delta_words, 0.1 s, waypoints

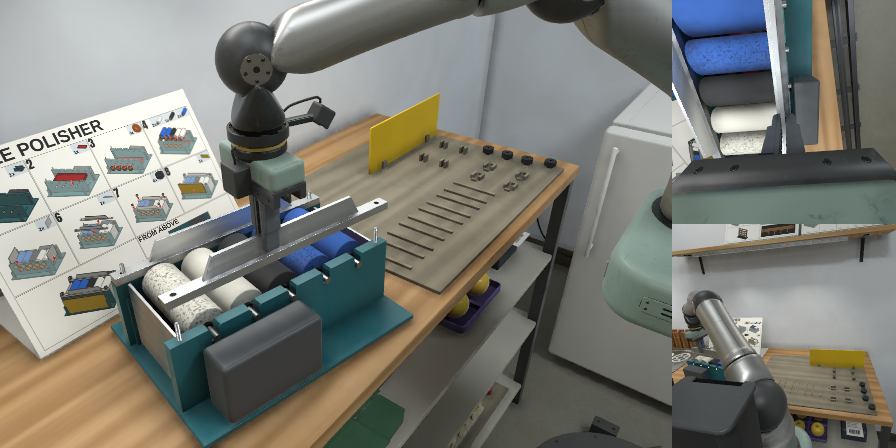R -88 382 598, 0 100 1, 65 0 -76, 5. Base. Camera 1408, 0 52 86, 100 0 0

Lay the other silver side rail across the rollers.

R left 1 down 11 near 5 tipaway 0 close 5 B500500500
